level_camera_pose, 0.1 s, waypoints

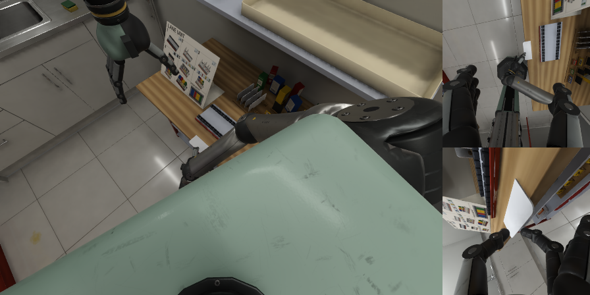R -124 799 325, 4 51 86, -4 86 -51, 18, tips 0 -21 144, 23 102 129, 0 15 145, -23 97 134. L -189 317 328, 0 100 0, 86 0 52, 126, tips 0 76 145, 23 -74 147, 0 -74 147, -23 -74 147. Base. Head -31 66. Camera 820, 0 91 40, 100 0 0
R469700331504551586496586449018t500500500i500500500m500500500r500500500 L453579332500600500586500552126t500500500i500500500m500500500r500500500 B500500500 E500500

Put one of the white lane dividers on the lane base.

R469700331504552585496585448021t500500501i500501500m500504501r500505495 E501497
